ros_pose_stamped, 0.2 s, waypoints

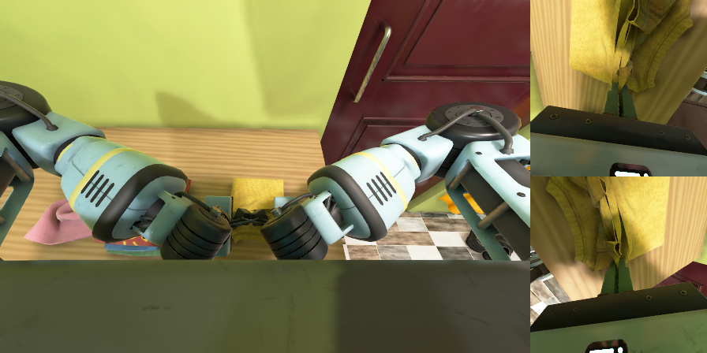R 341 -43 52, 46 -2 -89, 89 -1 46, 3. L 343 92 53, 47 0 -88, -88 1 -47, 4. Base. Head 0 56. Camera 178 0 486, 56 0 -83, 0 -100 0
right_pose: {position: {x: 0.3413, y: -0.0427, z: 0.0523}, orientation: {x: 0.692, y: 0.682, z: 0.163, w: 0.175}}
right_gripper: {position: 0.0033}
left_pose: {position: {x: 0.3429, y: 0.0921, z: 0.0526}, orientation: {x: -0.681, y: 0.691, z: -0.171, w: 0.170}}
left_gripper: {position: 0.0043}
base: {forward: 0.0000, left: 0.0000, turn_left: 0.000}
head: {pan: 0.000, tilt: 0.976}

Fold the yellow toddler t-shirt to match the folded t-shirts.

right_pose: {position: {x: 0.3333, y: -0.0427, z: 0.0423}, orientation: {x: 0.691, y: 0.681, z: 0.164, w: 0.176}}
right_gripper: {position: 0.0013}
left_pose: {position: {x: 0.3359, y: 0.0921, z: 0.0426}, orientation: {x: -0.681, y: 0.691, z: -0.171, w: 0.171}}
left_gripper: {position: 0.0062}
base: {forward: -0.0001, left: -0.0002, turn_left: 0.000}
head: {pan: 0.000, tilt: 0.974}
